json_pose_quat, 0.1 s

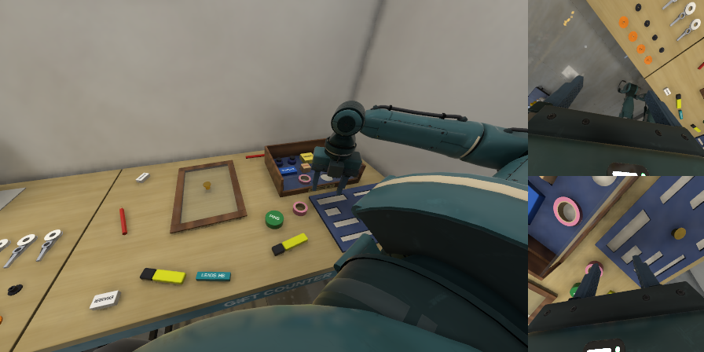R 276 -429 81, 0 -1 -100, -81 -59 1, 58. L 424 445 287, 0 0 -100, 22 -98 0, 110. Base. Head -38 39. Camera 96 -53 436, 61 -48 -64, -62 -78 0
{"right": {"position": [0.276, -0.429, 0.081], "rotation": [0.005, 0.891, -0.454, 0.003], "gripper": 0.058}, "left": {"position": [0.424, 0.445, 0.287], "rotation": [0.001, -0.994, -0.109, 0.002], "gripper": 0.110}, "base": [0.000, 0.000, 0.000], "head": [-0.668, 0.689]}

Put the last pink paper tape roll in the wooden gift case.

{"right": {"position": [0.298, -0.382, 0.065], "rotation": [0.002, 0.891, -0.454, 0.003]}, "left": {"position": [0.425, 0.445, 0.286], "rotation": [0.001, -0.994, -0.108, 0.002]}, "head": [-0.670, 0.689]}
